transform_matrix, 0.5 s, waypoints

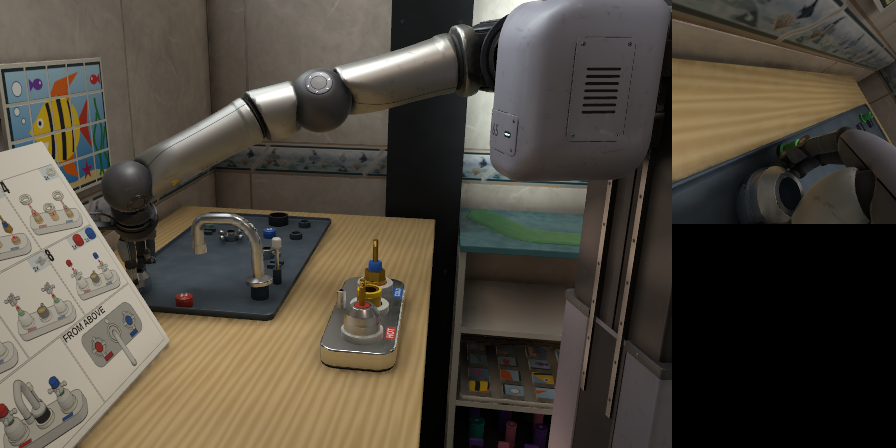R 633 -188 19, 0 0 -100, 9 -100 0, 39, tips 13 13 104, 20 64 105, 6 65 105, -8 34 51. Base. Camera 435 766 396, -12 -95 -29, -99 12 1
matrix: 0.996 0.091 -0.001 0.633 0.091 -0.996 -0.001 -0.188 -0.001 0.001 -1.000 0.019; gripper: 0.039; thumb: 0.013 0.013 0.104; index: 0.020 0.064 0.105; middle: 0.006 0.065 0.105; ring: -0.008 0.034 0.051
base: 0.000 0.000 0.000

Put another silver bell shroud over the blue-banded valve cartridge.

matrix: 0.996 0.091 -0.001 0.633 0.091 -0.996 -0.002 -0.188 -0.001 0.001 -1.000 0.115; gripper: 0.024; thumb: 0.014 0.036 0.099; index: 0.019 0.053 0.103; middle: 0.005 0.053 0.102; ring: -0.008 0.034 0.048
